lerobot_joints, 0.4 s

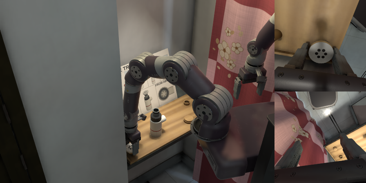R joints -29 0 22 132 0 25 29, 272 -71 332, 0 0 -100, 0 100 0, 94. L joints 39 57 40 72 0 10 76, 352 422 43, 1 1 -100, -91 -42 -1, 61. Torso joints 871. Base. Camera -700 585 1182, 78 -15 -61, -21 -98 -2
{"right_j1.pos": -29.0, "right_j2.pos": 0.5, "right_j3.pos": 22.2, "right_j4.pos": 132.2, "right_j5.pos": -0.1, "right_j6.pos": 25.1, "right_j7.pos": 29.1, "right_grip.pos": 100, "left_j1.pos": 38.5, "left_j2.pos": 56.8, "left_j3.pos": 40.3, "left_j4.pos": 72.3, "left_j5.pos": 0.3, "left_j6.pos": 9.9, "left_j7.pos": 76.1, "left_grip.pos": 64, "t1.pos": 871.4, "forward.pos": 0.0, "left.pos": 0.0, "turn_left.pos": 0.0}

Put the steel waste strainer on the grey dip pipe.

{"right_j1.pos": -28.9, "right_j2.pos": 0.5, "right_j3.pos": 22.2, "right_j4.pos": 132.2, "right_j5.pos": -0.1, "right_j6.pos": 25.1, "right_j7.pos": 29.0, "right_grip.pos": 100, "left_j1.pos": 38.3, "left_j2.pos": 56.3, "left_j3.pos": 40.3, "left_j4.pos": 72.7, "left_j5.pos": -0.9, "left_j6.pos": 10.0, "left_j7.pos": 77.5, "left_grip.pos": 48, "t1.pos": 871.4, "forward.pos": 0.0, "left.pos": 0.1, "turn_left.pos": 0.0}
